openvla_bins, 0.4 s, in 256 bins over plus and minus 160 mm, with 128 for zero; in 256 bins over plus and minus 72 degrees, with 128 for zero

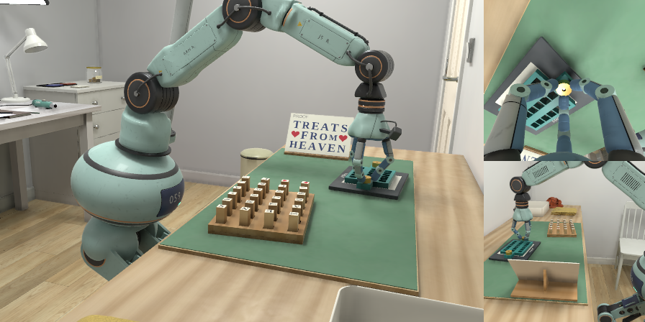R 292 33 1101, -2 97 24, -99 -5 13, 22, tips 0 -20 146, 16 10 146, -17 9 146. Base. Camera 345, 3 -97 -24

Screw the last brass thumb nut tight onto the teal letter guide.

128 128 128 130 42 107 48 128 126 128 131 130 128 126 129 128 128 128 128
